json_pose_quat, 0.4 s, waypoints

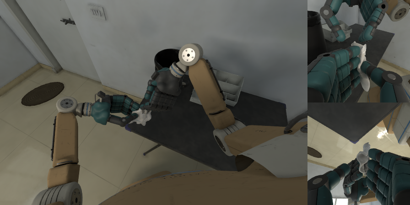R 440 -142 987, 5 56 -82, -100 8 0, 43, tips 0 -36 180, 43 33 183, 14 33 183, -14 33 183, -43 33 183. L 439 -50 938, -21 -92 -34, -98 20 6, 0, tips 0 17 180, 43 -7 184, 14 -7 184, -14 -7 184, -43 -7 184. Camera 88 -27 1488, 55 -20 -81, -35 -94 0
{"right": {"position": [0.440, -0.142, 0.987], "rotation": [0.220, -0.647, 0.702, 0.200], "gripper": 0.043, "thumb": [0.000, -0.036, 0.180], "index": [0.043, 0.033, 0.183], "middle": [0.014, 0.033, 0.183], "ring": [-0.014, 0.033, 0.183], "little": [-0.043, 0.033, 0.183]}, "left": {"position": [0.439, -0.050, 0.938], "rotation": [0.459, 0.533, -0.623, 0.342], "gripper": 0.000, "thumb": [0.000, 0.017, 0.180], "index": [0.043, -0.007, 0.184], "middle": [0.014, -0.007, 0.184], "ring": [-0.014, -0.007, 0.184], "little": [-0.043, -0.007, 0.184]}}

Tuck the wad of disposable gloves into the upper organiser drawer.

{"right": {"position": [0.439, -0.138, 0.980], "gripper": 0.041, "thumb": [0.000, -0.035, 0.180], "index": [0.043, 0.032, 0.183], "middle": [0.014, 0.032, 0.183], "ring": [-0.014, 0.032, 0.183], "little": [-0.043, 0.032, 0.183]}, "left": {"rotation": [0.460, 0.532, -0.623, 0.342], "thumb": [0.000, -0.011, 0.166], "index": [0.043, 0.007, 0.178], "middle": [0.014, 0.007, 0.178], "ring": [-0.014, 0.007, 0.178], "little": [-0.043, 0.007, 0.178]}}
